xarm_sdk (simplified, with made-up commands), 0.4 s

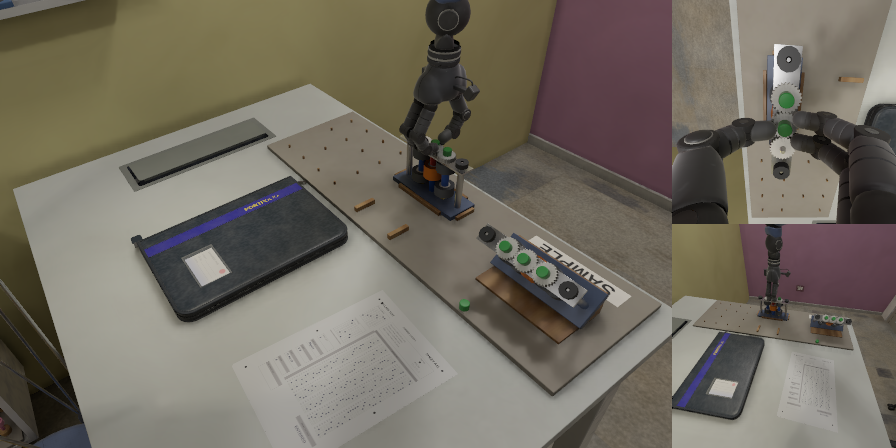R 680 -749 138, -2 2 -100, -76 65 3, 17, tips 0 -21 158, 15 19 160, -15 19 160. Base. Camera -230 -836 705, 72 25 -65, 27 -96 -7
arm.set_servo_cartesian([680.1, -749.1, 137.8, 178.3, 0.0, -130.4])
arm.set_gripper_position(96)
arm.move_thumb(0.0, -20.6, 158.4)
arm.move_index(15.2, 19.0, 160.1)
arm.move_middle(-15.2, 19.1, 160.3)
base.move(0.0, 0.0, 0.0)

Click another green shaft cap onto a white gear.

arm.set_servo_cartesian([675.0, -744.7, 155.6, 178.4, 0.0, -130.4])
arm.set_gripper_position(95)
arm.move_thumb(0.0, -20.1, 158.4)
arm.move_index(15.2, 19.2, 160.1)
arm.move_middle(-15.2, 19.3, 160.3)
